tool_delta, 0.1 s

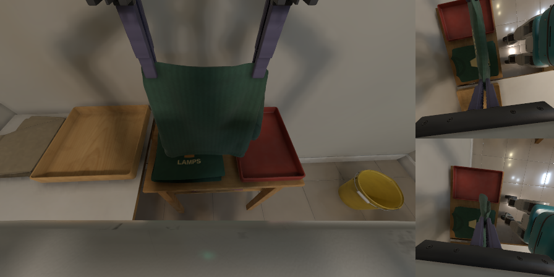R 103 178 291, 0 100 0, 0 0 -100, 7. L -116 178 291, 0 100 0, 1 0 -100, 7. Base. Head 0 56. Camera 1361, 0 83 56, 100 0 0

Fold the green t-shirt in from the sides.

R504500496499500500501 L504500496499500500501 E500500
